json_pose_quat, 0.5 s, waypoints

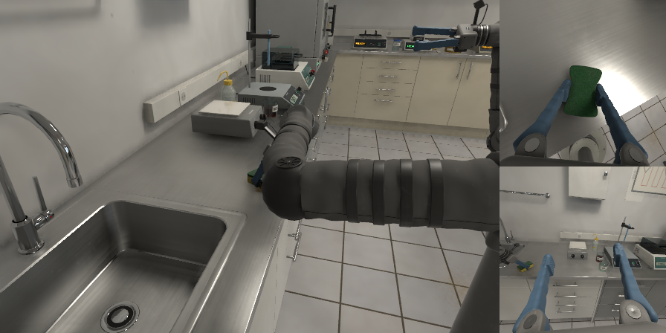R 394 -520 1298, 96 26 -7, 27 -93 24, 124. L 654 6 925, 50 -14 -85, -27 -96 0, 47. Camera 186 745 1427, 51 -72 -47, -82 -58 0
{"right": {"position": [0.394, -0.520, 1.298], "rotation": [0.007, -0.707, -0.185, -0.682], "gripper": 0.124}, "left": {"position": [0.654, 0.006, 0.925], "rotation": [0.037, 0.954, -0.131, 0.267], "gripper": 0.047}}

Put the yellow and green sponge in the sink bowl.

{"right": {"rotation": [0.006, -0.708, -0.184, -0.682]}, "left": {"position": [0.616, 0.082, 0.923], "rotation": [0.011, 0.964, -0.039, 0.263], "gripper": 0.045}}
